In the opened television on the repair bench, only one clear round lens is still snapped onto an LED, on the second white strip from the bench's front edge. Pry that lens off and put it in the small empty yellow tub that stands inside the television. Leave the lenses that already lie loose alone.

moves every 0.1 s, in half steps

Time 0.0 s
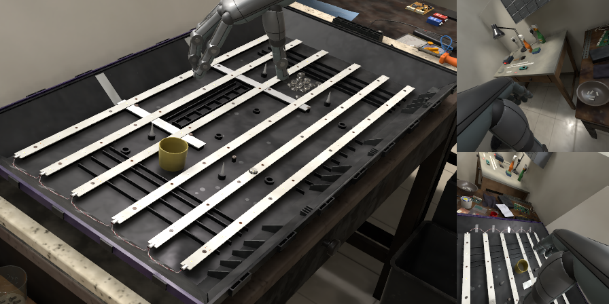C534 R521616483500600500401500487114t518487647i525624648m505625649r485625645l467623622e606514526 L463616266500600500599500513114t518513647i525376648m505376649r485375645l467377622e561606261

R504496500 L502498498
Rm500498500
Ri497500500m500477498r500488501l500497501
Ri495500500m500448482r500451492l502474508
Ri494500499m502437454r502431465l507437495
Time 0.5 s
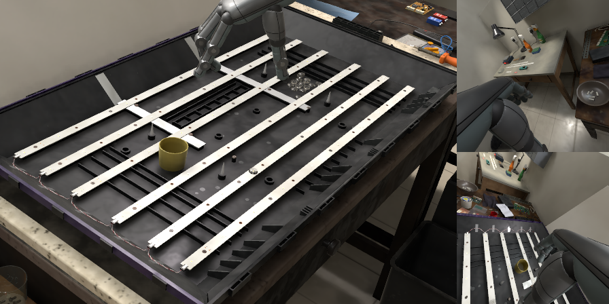C534 R521616483500600500401500487097t518487647i521623648m504582637r485588641l468604629e606514526 L462616266500600500599500513114t518513647i525376648m505376649r485375645l467377622e561606261

Rm503456450r503443437l509430461
Ri498502499m502483466r503475446l506457446
Rl501490459
Rm500499493l500501485
Ri499500500m500500495l500501494
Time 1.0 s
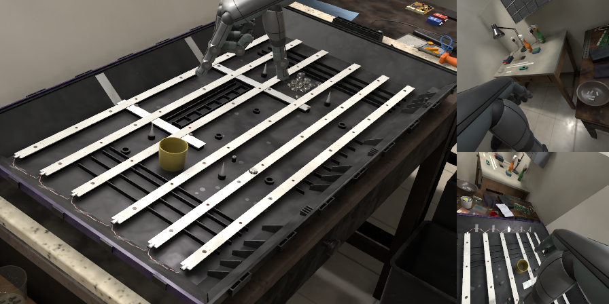C534 R521616483500600500401500487081t518487647i518621649m507552592r488547579l474546574e606514526 L462616266500600500599500513114t518513647i525376648m505376649r485375645l467377622e561606261

R506498498500498500500t500503501i500496500
R508502498500496500500t500507501i500493500r500501500
R512510497500492502500t500510501i500491500
R516520499500486502500t500511500i500491500
R520532499500480502500t500510500i500490500
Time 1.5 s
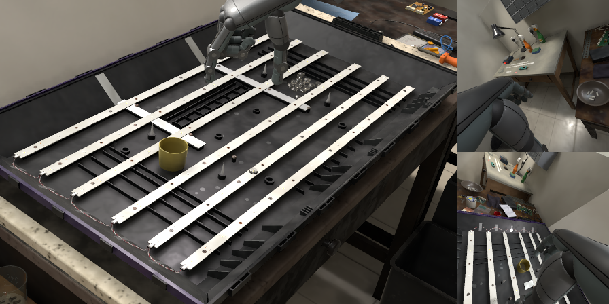C534 R522619483500600500402500481062t518500648i518608649m507552589r488548579l474546572e608518527 L462616266500600500599500513114t518513647i525376648m505376649r485375645l467377622e561606261

R524542501500474500500t500510500i500490498
R526548499500470500500t500510500i500490492
R526552497500468500500t500509495i500490486
R524554497500468502500t500510488i501491484
R524556497500466502500t500509484i500496492
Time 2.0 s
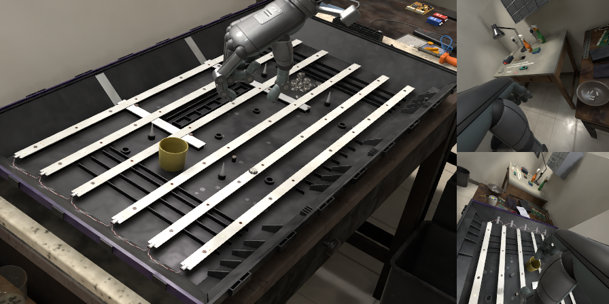C534 R527630483500600500408500461036t519517640i519590632m507552589r488548579l474546572e618535526 L463616266500600500599500513114t518513647i525376648m505376649r485375645l467377622e561606261

R524558497500466502500t500505489i501496495
R522556497500466502500t501505491
R520558497500466500500t500505498i500497499m500500499r500500499l501500499
R520558497500466500500t501515496i502487495m500500497r500500497l501501497
R518558497500466500500t500501499i500500499m500499500r500499500l501500500
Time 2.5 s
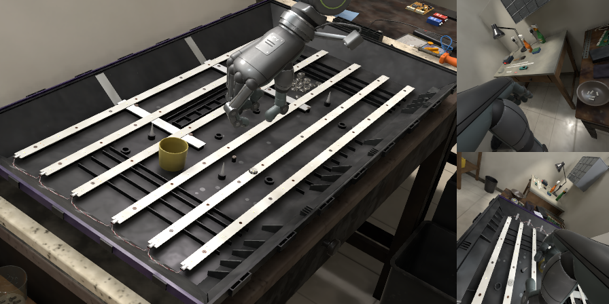C534 R531642483499600499420499440018t519530629i521580628m507552587r488548577l475547570e624553522 L462616266500600500599500513114t518513647i525376648m505376649r485375645l467377622e561606260

R518556497500466502500t501503498i501497499m500499500r500500499l500500499
R514554497500468502500t500494500i499507502m500500501r500500501l500500501
R514550497498470502500
R510544498500474500500i499504501r500500501
R510536500500478500500t500499500
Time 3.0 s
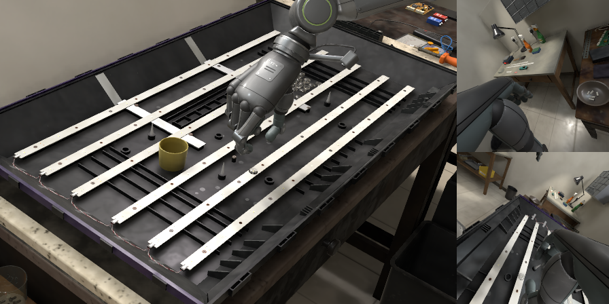C534 R533653482499600498433498426026t519525628i520587629m507552588r488548578l475547571e625567516 L462616266500600500599500513114t518513647i525376648m505376649r485375645l467377622e561606261

R506528498500484500500
R506518500500490500500
R504510498500494500500
hold
hold
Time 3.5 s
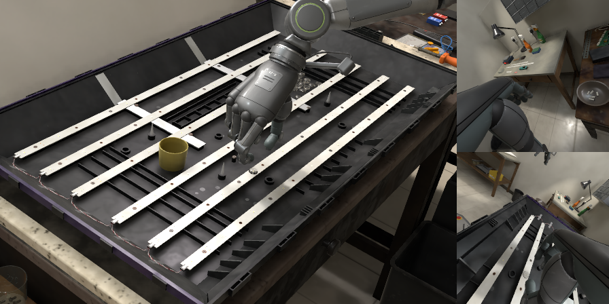C534 R534657482499600498440498420027t519525628i519587629m507552588r488548578l475547571e625573514 L462616266500600500599500513114t518513647i525376648m505376649r485375645l467377622e561606261

hold
hold
hold
R504496498
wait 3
Rt500501500
R500508498t501504500i501496500
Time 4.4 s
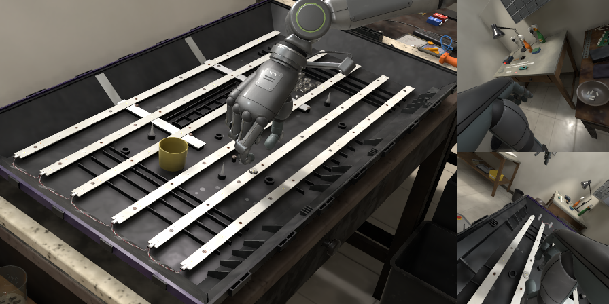C534 R534657482499600498440498420026t519525628i519587629m507552588r488548578l475547571e625572514 L462616266500600500599500513114t518513647i525376648m505376649r485375645l467377622e561606261

R496518496t501507500i501493500
R494528496t501504500i501495500
R492532496t500502500i500495500
R494530496t500501500i500495500
R496528496t500502500i500496500
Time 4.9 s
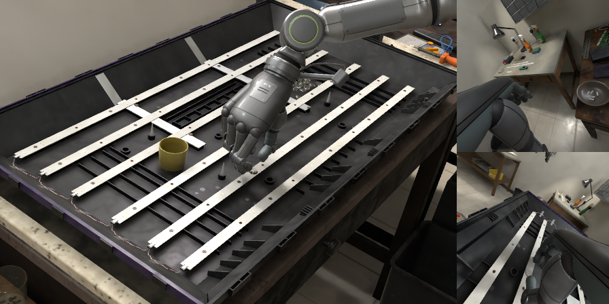C534 R532663482499600498440498420016t520531628i521578630m507552588r488548578l475547571e624579510 L462616266500600500599500513114t518513647i525376648m505376649r485375645l467377622e561606261

R498522496t500503500
R500518498
R502514498t500505498i501494498m500500499r500500499l500500499
R502514500t500500499i500499500m500500501r500500501l500499500
Rt500500499i500499500m500500501r500500501
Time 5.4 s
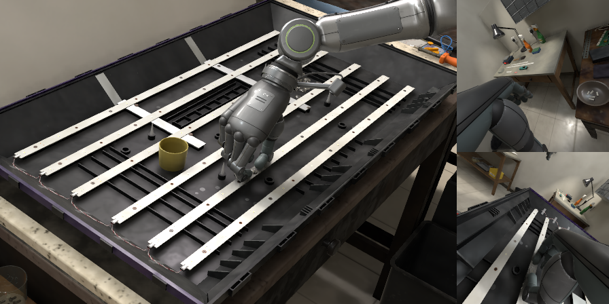C534 R532667482499600498440498420009t520535627i521574628m507551588r488548578l474546571e623583508 L463616266500600500599500513114t518513647i525376648m505376649r485375645l467377622e561606261

Rt500500501i499503501l501500501
hold
Rt500500502i499504502
Rt500499502i499504502
R502504498
R502502498t500498502i499504502
R502498498i499504503
Rt500503501i500498501
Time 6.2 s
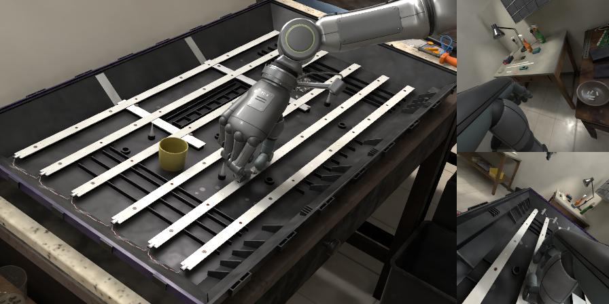C534 R532667482499600498440498420010t520536628i521577629m507552588r488548579l475546571e623583508 L463616266500600500599500513114t518513647i525376648m505376649r485375645l467377622e561606261

R502498500t500505501i500496501
Ri500495500
Rt500498500i501495500
Ri501495500
Ri501495500
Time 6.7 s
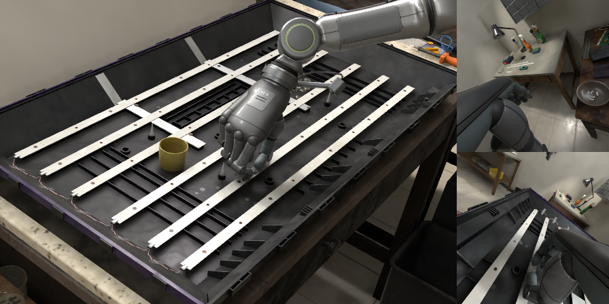C534 R532666482499600498440498420005t521538628i522571630m507551588r488548579l475546571e623583508 L463616266500600500599500513114t518513647i525376648m505376649r485375645l467377622e561606261

Ri500495500
Ri500495500
Ri500495500
Rt500501500i500499500
Rt501505498i501497498m500500499r500500498l500500499
R504500500i501496498m500500498r500500497l500500498
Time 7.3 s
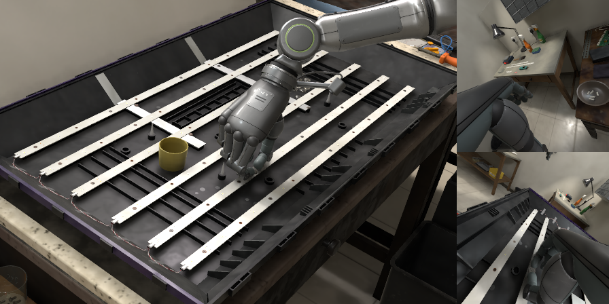C534 R532666482499600498440498420003t521538628i522566630m507551588r488548578l475546571e623583508 L462616266500600500599500513114t518513647i525376648m505376649r485375645l467377622e561606261

Rt500504499m500500497l500500497
Rt500505499r500501498
Rt500505498i500494497m500500498r500501498l500501498
R504498500t501506498i501494497m500500498r500501498
R504496500
Rt501507497i502492496m500500498r500500498l501500499
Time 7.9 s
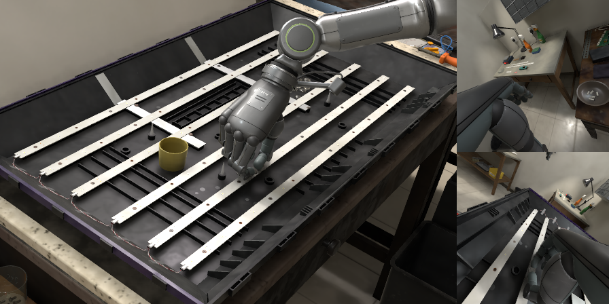C534 R532666482499600498440498420003t521538628i522566630m508552584r488549575l474547567e623583508 L462616266500600500599500513114t518513647i525376648m505376649r485375645l467377622e561606261

hold
R504496498
R504494498t501509496i501490494m500500499l500500499
hold
Rt501510496i502489494m500501498r499501499
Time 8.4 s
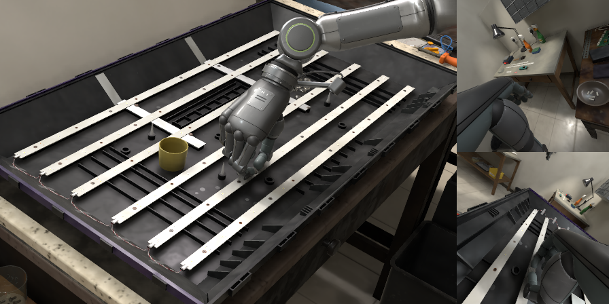C534 R532666482499600498440498420003t520538628i522566630m508552582r489548573l475547566e623582508 L462616266500600500599500513114t518513647i525376648m505376649r485375645l467377622e561606261

hold
Rt501511495i502488493r500501498l500501499
hold
Rt502512494i502487492m500500499
R502494500
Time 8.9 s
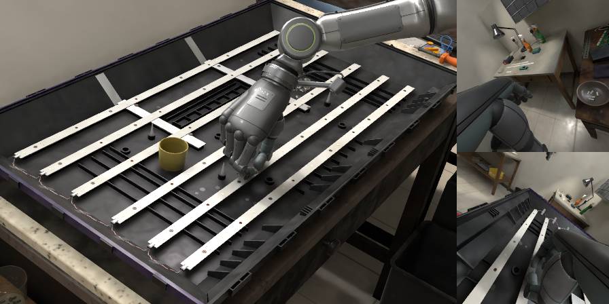C534 R532666482499600498440498420003t520539629i522566631m508553580r488550571l474548565e623582508 L462616266500600500599500513114t518513647i525376648m505376649r485375645l467377622e561606261

Rt503513493i503486491m500500499r500500499l501500499
hold
Rt503515492i503485490m500500499
R504492498
Ri503484489m500500499r499501499l500500499
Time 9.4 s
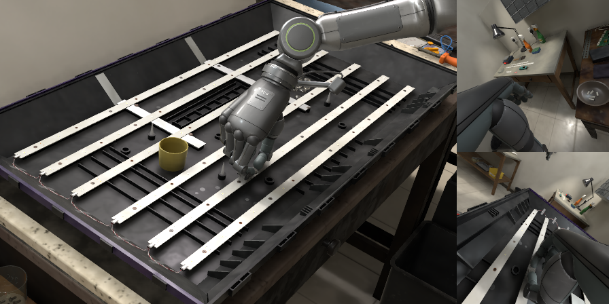C534 R532666482499600498440498420003t520539629i522566631m508553579r489549570l475548564e623582508 L462616266500600500599500513114t518513647i525376648m505376649r485375645l467377622e561606261

Rt502516491i503483489m500500499r499501498
R502490498
Rt503518490i504482488m500500499l500501499
R502488498
Ri504481486m500501499r500501499
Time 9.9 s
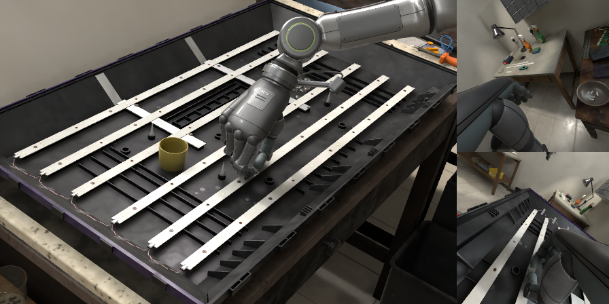C534 R532666482499600498440498420003t520539629i522566631m508553577r488550569l474549562e623582508 L462616266500600500599500513114t518513647i525376648m505376649r485375645l467377622e561606261

R502488498t503519489m500501499
R502486498
Rt503520488i505479485m500500499r500500499l500500499
R502484498
R502484498
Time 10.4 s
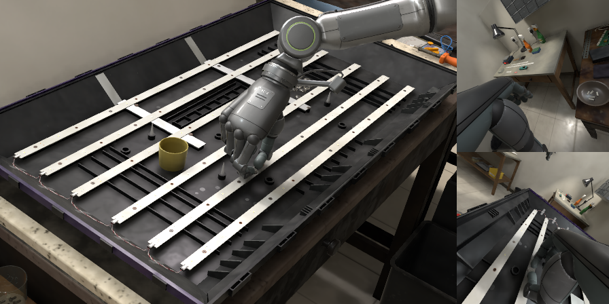C534 R532666482499600498440498420003t521539629i522566631m508553576r488551567l474549561e623582509 L462616266500600500599500513114t518513647i525376648m505376649r485375645l467377622e561606260

R502482498
R504484500t502516493i504484490m500500499r500501499
R502490498l501500499
Rt502517492
R502494498t502518490i504484488
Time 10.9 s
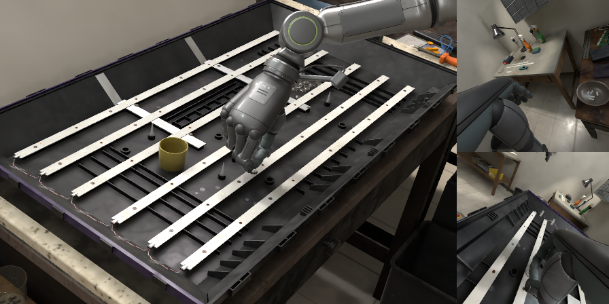C534 R532663482499600498440498420000t521547626i523559628m508553575r488551567l474549560e623580510 L463616266500600500599500513114t518513647i525376648m505376649r485375645l467377622e561606261

hold
hold
Rt502514493i503487491m500501497r500501498l500501499
Rt501511494i502490493m500500498l500501498
Rt500505497i501497496m500499501r500499501l501499501
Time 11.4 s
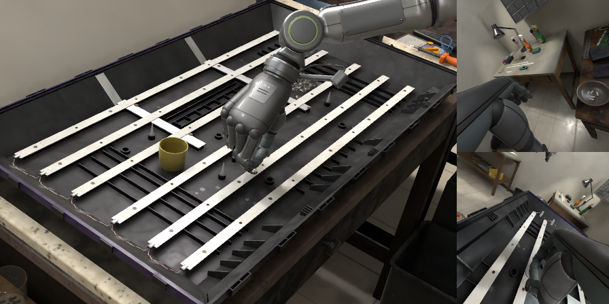C534 R532663482499600498440498420000t521547626i523559629m508554573r488552565l474550559e623579510 L463616266500600500599500513114t518513647i525376648m505376649r485375645l467377622e561606261

R502500498t500494500i499510499m500498509r500498505l501497506
R502502498t500486502i498519502m500499509r500498508l501497511
R502502498t500486502i498517502m500499507r500497510
R500502498m499500508r500498507
R500502498t499498501i499502500r500498504l500500502
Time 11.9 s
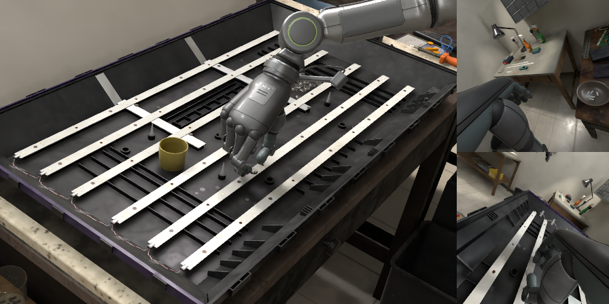C534 R532663482499600498440498420013t521534627i521578630m508551584r488548577l474547570e623580510 L462616266500600500599500513114t518513647i525376648m505376649r485375645l467377622e561606261

R502502498r500500502
R502502500i500499500
hold
Rt500501500i500499500
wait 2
R502502498500502500500
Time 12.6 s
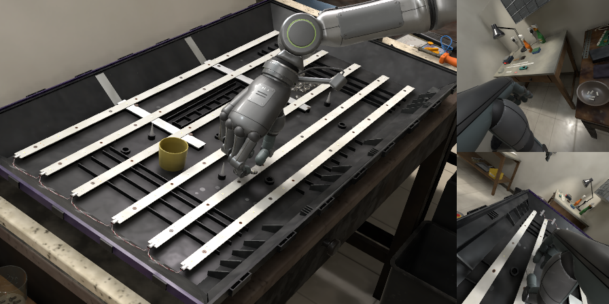C534 R532664482499600498440498420012t520535628i521578630m507552588r488548579l474547571e623581509 L462616266500600500599500513114t518513647i525376648m505376649r485375645l467377622e561606261

R502504498
R502508498
R502508498
R502512498
R502512498
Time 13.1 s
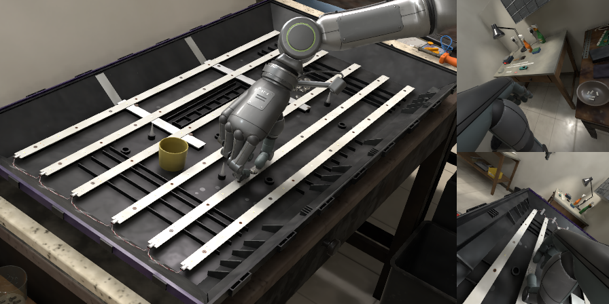C534 R532666482499600498439498421012t520535628i521578630m507552588r488548579l474547571e623582508 L462616266500600500599500513114t518513647i525376648m505376649r485375645l467377622e561606261

R502510498
Ri500499500
Rt501507497i501493497m500500498r500500498l501500498
R504506500t502514495i502487495m501500496r500500496l501500497
Rt502515494i503485494
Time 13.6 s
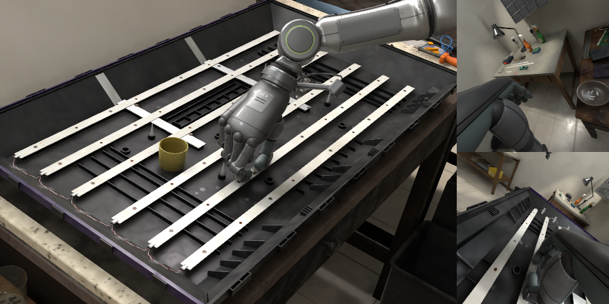C534 R532667482499600498439498421005t520538625i522571626m507551586r489548576l475547569e623583508 L463616266500600500599500513114t518513647i525376648m505376649r485375645l467377622e561606261

Rt501510497i501493498m500500496r500500496l501501497
Rt500495503i498509504m500500503r500500503l500500502
Rt500494503i498510504m500499504r500501504l500500502
Rt500493504i498510504l500499503
R504500498t500493503i498508503m500501502r500500502
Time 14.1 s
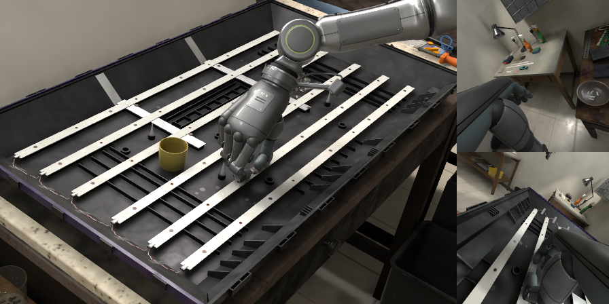C534 R532667481499600498439498421009t520536627i521576629m508551587r489548578l475547570e623583508 L463616266500600500599500513114t518513647i525376648m505376649r485375645l467377622e561606261

R504494500t500494503i498507503
R506492502t501494502l500500501
R504492500 L502498500
Rt500503498i500496498m500500499r499500499l500500499
R502494498t500512495i502489495m500500496r499500497l500501497
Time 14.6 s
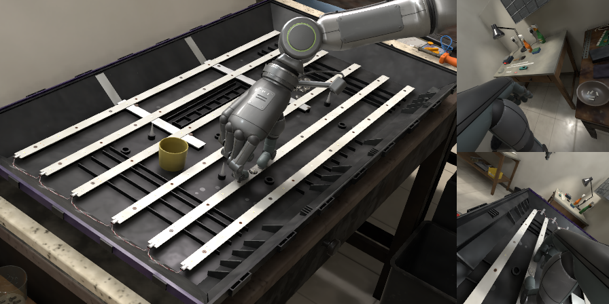C534 R532666482499600498439498421018t521530629i520581631m508552588r488548579l475546571e623582508 L462616266500600500599500513114t518513647i525376648m505376649r485375645l467377622e560606261

R502496498t501519493i503483492r500500496l501500497
R502500500t502517493i503485493m500500496r500500496l501501497
R502504500t499492503i498507504m499500503r500500502l500500502
R502508500m500499504l500500502
R502506498m500500503
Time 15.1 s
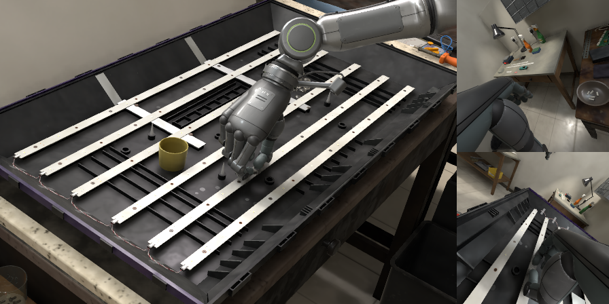C534 R532666482499600498439498421001t521542625i522571627m507552586r488547577l475547569e623582508 L462616266500600500599500513114t518513647i525376648m505376649r485375645l467377622e561606261

Rt500493503m500500501l500500502
Rt500498501r500500501
Ri499503501
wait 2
R504500500t501498501i500503501
R502498500t501500501i500500501
Rt500504501i500496501
R502498498
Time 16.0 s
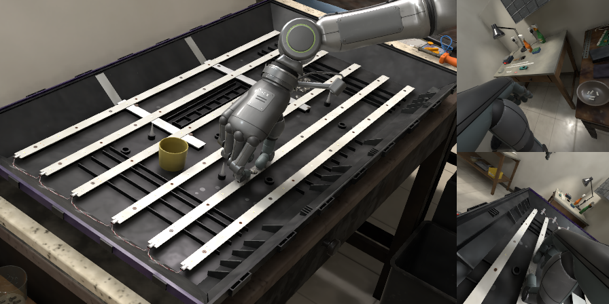C534 R532667482499600498439498421012t521534628i521577629m507551588r488548579l474547571e623583508 L462616266500600500599500513114t518513647i525376648m505376649r485375645l467377622e561606261

Rt500504500i501495500
Ri500495500
Rt500497500i500495500
Ri500495500
Ri500495500
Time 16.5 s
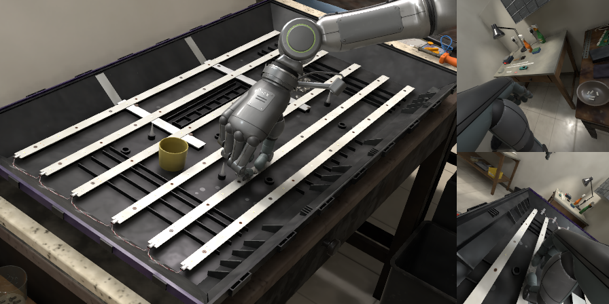C534 R532666482499600498439498421006t520536628i522569630m507551588r488548579l474547571e623583508 L462616266500600500599500513114t518513647i525376648m505376649r485375645l467377622e561606261

Ri500495500
Ri500495500
Ri500498500
Rt501510496i502492495m500500499r500500498l501500498
Rt502519491i503484489m500500497r500500496l501500497
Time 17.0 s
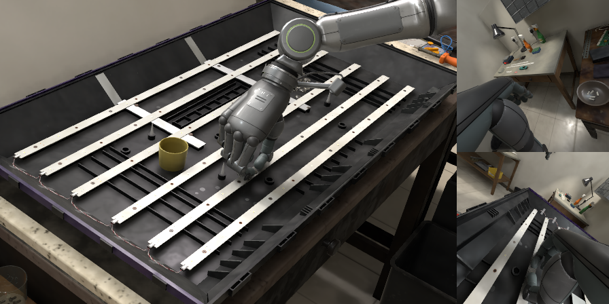C534 R532666481499600498439498421003t521537628i523565630m508551587r488548578l475547570e623583508 L462616266500600500599500513114t518513647i525376648m505376649r485375645l467377622e561606260

Rt503525487i505478484m500500496
Rm500500496r500500496l501501497
R504498500t503526486i504475483m500500496r500500496l501501497
R504498500i505475482m500500496l501501497
R504496500m500500496r500501497l500500497
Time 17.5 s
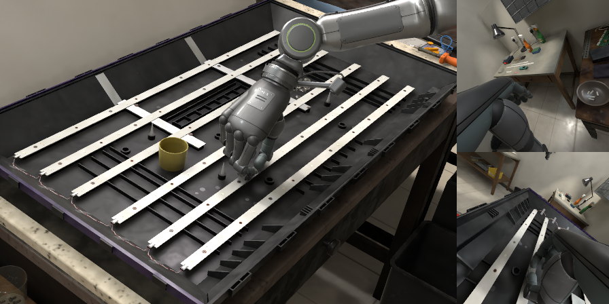C534 R532666481499600498439498421002t520538629i522565631m508551580r488548572l475548565e623582508 L462616266500600500599500513114t518513647i525376648m505376649r485375645l467377622e561606261

Rm500500496r500501497l500500497
hold
Rt504526484m500501497r500501497l500501498
hold
hold
R504496500m500501499r499502499l500501499
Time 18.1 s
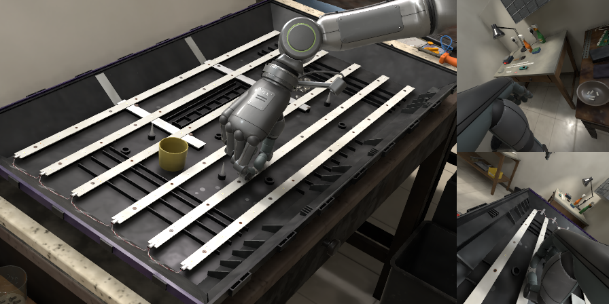C534 R532666482499600498439498421003t520538629i522565631m508553575r488549567l474549561e623582508 L462616266500600500599500513114t518513647i525376648m505376649r485375645l467377622e561606261

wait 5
R502494500
hold
hold
hold
hold
R504492500
hold
hold
hold
R502490500
hold
R502488500
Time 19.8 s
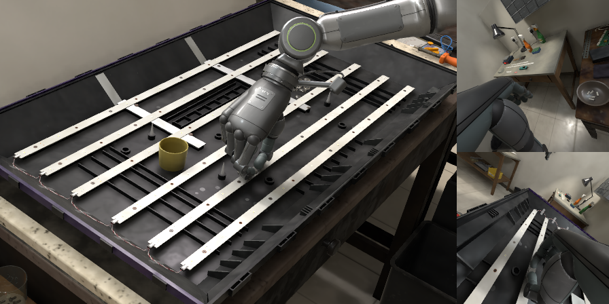C534 R532666482499600498439498421003t520539629i522566632m508553575r488551567l474550561e624582508 L462616266500600500599500513114t518513647i525376648m505376649r485375645l467377622e561606260

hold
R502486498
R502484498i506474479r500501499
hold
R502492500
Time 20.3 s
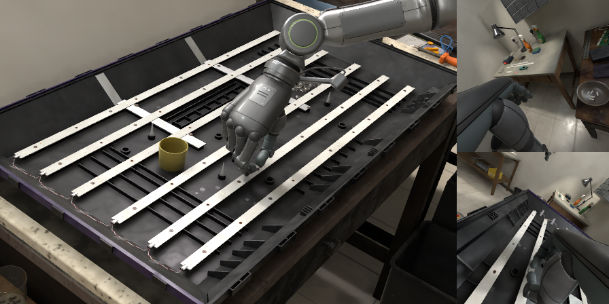C534 R532664482499600498439498421003t521539629i522565631m508553575r488551567l474550561e624580509 L463616266500600500599500513114t518513647i525376648m505376649r485375645l467377622e561606260

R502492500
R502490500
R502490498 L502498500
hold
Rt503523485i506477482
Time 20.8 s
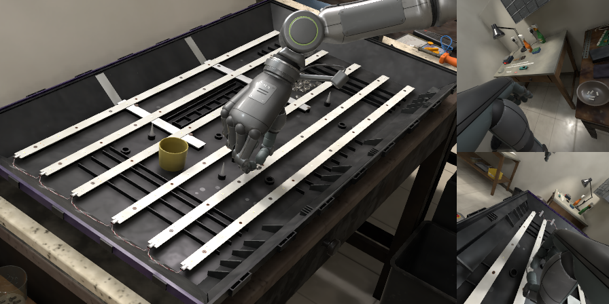C534 R532663482499600498439498421002t521539629i522565631m508553575r488551566l474550561e624579510 L463616266500600500599500513114t518513647i525376648m505376649r485375645l467377622e561606261

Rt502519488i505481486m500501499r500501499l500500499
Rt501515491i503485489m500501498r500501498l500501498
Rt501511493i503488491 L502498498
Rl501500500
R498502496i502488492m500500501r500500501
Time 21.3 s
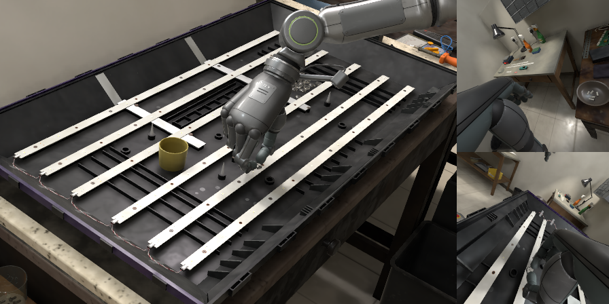C534 R532663482499600498439498421004t521538628i522564630m508554573r488552565l474550559e624579510 L462616266500600500599500513114t518513647i525376648m505376649r485375645l467377622e561606261

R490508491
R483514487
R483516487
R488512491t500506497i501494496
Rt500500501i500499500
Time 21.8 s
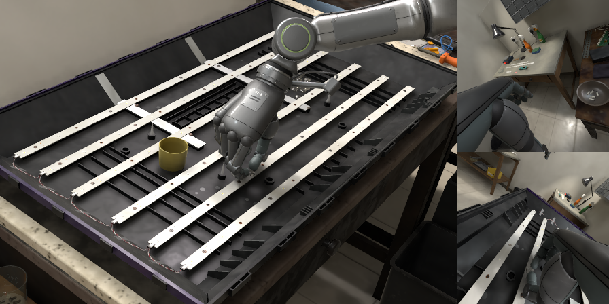C534 R529666480499600498439498421004t521538628i522564630m508554574r488552566l474550560e621584507 L462616266500600500599500513114t518513647i525376648m505376649r485375645l467377622e561606261

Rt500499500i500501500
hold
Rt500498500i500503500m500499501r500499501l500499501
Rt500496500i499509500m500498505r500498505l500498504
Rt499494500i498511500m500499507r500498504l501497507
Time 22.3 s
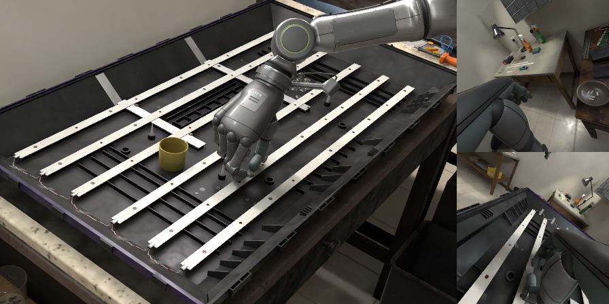C534 R529666480499600498439498421009t521534628i522571630m508553577r488550569l474548563e621584507 L462616266500600500599500513114t518513647i525376648m505376649r485375645l467377622e561606261

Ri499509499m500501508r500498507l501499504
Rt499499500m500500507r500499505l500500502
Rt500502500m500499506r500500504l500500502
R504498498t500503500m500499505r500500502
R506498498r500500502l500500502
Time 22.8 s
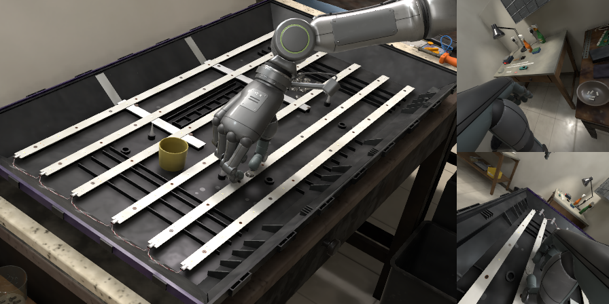C534 R529666480499600498439498421013t520534628i521577629m508552588r489549576l474547567e621584507 L462616266500600500599500513114t518513647i525376648m505376649r485375645l467377622e561606261

R510498498r500500502l500500502
R510498496r500500502
R510498496r500499502l501500502
hold
Rl501499501
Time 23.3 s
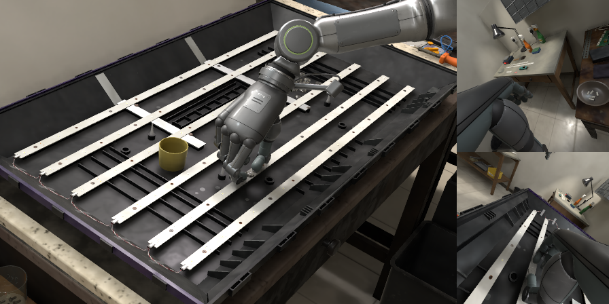C534 R530666479499600498439498421012t520534628i521577629m508552588r489548579l475546571e622584507 L462616266500600500599500513114t518513647i525376648m505376649r485375645l467377622e561606261

hold
Rl500499501
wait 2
R502500498
Rt500501499i500499500
Rt500505499i500495500
Rt500504500
Ri500495500
